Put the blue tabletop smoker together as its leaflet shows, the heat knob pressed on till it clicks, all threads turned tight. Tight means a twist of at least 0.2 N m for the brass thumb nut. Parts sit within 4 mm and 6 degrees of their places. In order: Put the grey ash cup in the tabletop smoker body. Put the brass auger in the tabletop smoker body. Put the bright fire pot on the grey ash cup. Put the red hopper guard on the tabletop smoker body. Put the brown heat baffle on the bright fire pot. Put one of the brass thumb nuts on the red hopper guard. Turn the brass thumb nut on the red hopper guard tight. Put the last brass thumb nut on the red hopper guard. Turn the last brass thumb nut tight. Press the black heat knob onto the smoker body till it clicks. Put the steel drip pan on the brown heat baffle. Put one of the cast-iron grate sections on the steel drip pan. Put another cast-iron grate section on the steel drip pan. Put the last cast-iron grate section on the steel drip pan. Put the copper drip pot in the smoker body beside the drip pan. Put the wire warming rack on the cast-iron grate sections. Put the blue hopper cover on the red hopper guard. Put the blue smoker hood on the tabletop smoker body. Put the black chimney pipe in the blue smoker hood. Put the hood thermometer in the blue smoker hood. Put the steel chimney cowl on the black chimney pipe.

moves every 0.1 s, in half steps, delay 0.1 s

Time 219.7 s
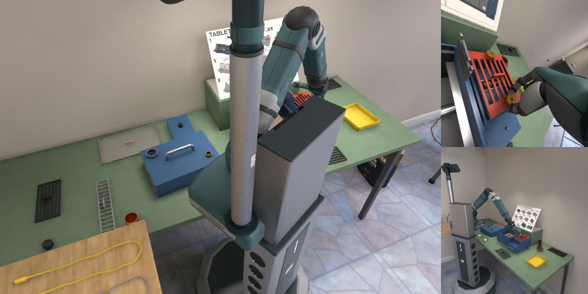C543 R600699526502600499558499581009t508529625i521561626m507545570e551578455

Ri498483494
Rt504500499i496501499
Rt502497500i498503500
Rt501496500i500504500
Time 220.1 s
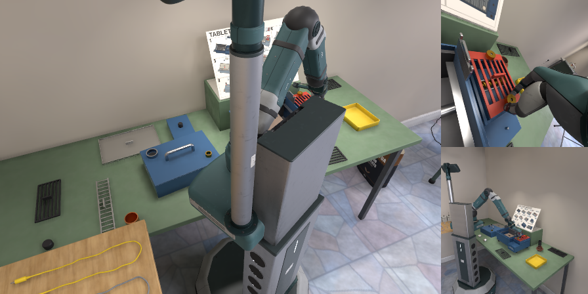C543 R600699526502600499558499581011t515528625i516563626m507545570e551579455

Rt497498500i503503500
Rt491500500i509500500
Rt486504500i513496500
Rt487507500i513493500
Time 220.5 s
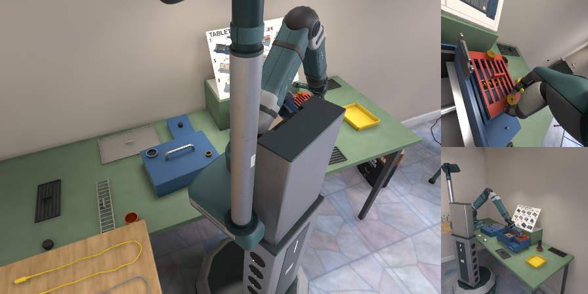C543 R600699525502600499558499581016t510525625i521566626m507545570e551578455

Rt493509499i506492499
Rt503512499i498489498
Rt511515498i493485495
Rt513516497i492484494
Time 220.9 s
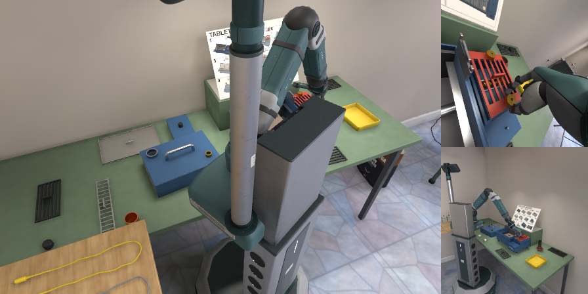C543 R600699525502600499558499581003t501533624i529557625m507545570e551578455

Rt514511498i493488495
Ri493488495
Rt514511497
Rt514513496i494487494
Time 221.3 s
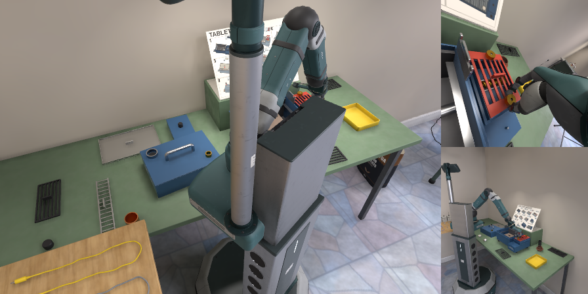C543 R600698525502600499558499581004t504532624i526558626m507545570e551578455

Rt514514496
Rt514515495i494486494
hold
Rt512518494i497484494
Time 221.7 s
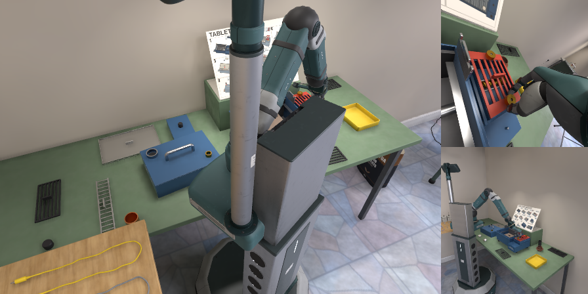C543 R600699526502600499558499581008t508529625i521561626m507545570e551578455

hold
Rt503499500i498502500
Rt501496500i499505500
Rt499496500i501504500
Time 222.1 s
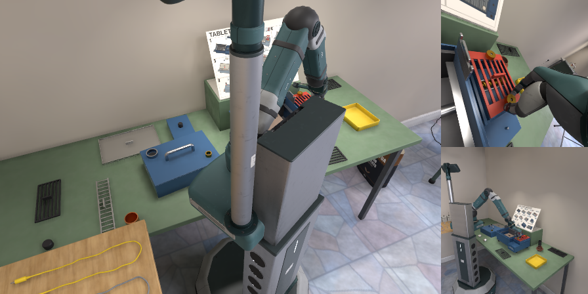C543 R600699526502600499558499581011t515528625i516563626m507545570e551578455

Rt494498499i506501499
Rt488502500i511498500
Rt486506500i513494500
Rt490508500i509493500
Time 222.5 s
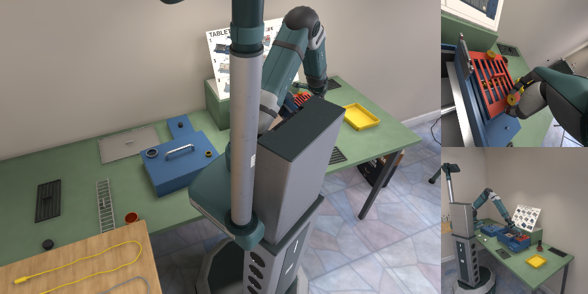C543 R600699525502600499558499581015t509525624i521565625m507545570e551578455

Rt499511499i502490498
Rt509514498i495486496
Rt513516497i492484494
Rt514511499i493488496
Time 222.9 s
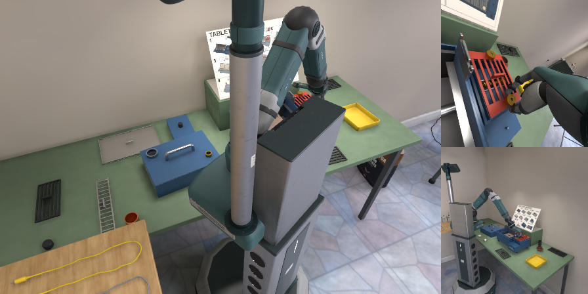C543 R600699525502600499558499581002t502533624i529557625m507545570e551578455

hold
Rt514511498i494488495
Rt514512496i494487494
Rt514513496i493487494
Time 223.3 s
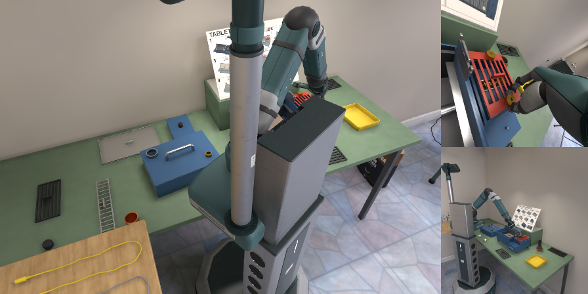C543 R600698525502600499558499581004t504532625i527558626m507545570e551578455

Rt514515495
Rt514516495i495485494
Ri497484494
Rt511518494
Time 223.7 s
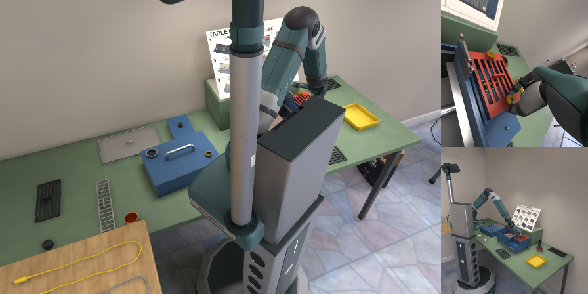C543 R600698526502600499558499581010t511528625i519561626m507545570e551578455

Rt503500499i497501499
Rt502497499i499504499
Rt500496500i500504500
Rt496498500i504502500
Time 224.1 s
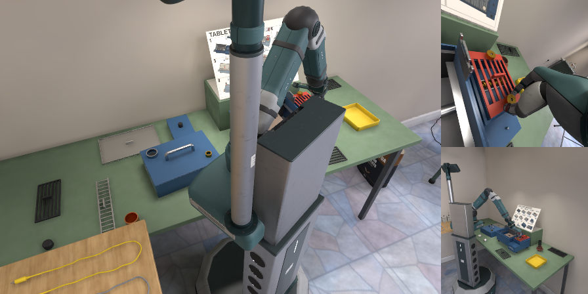C543 R600699526502600499558499581013t515527624i515564625m507545570e551578455

Rt490501500i510499500
R500500500t486505500i513495500
Rt487507500i512494500
Rt495509500i505492500
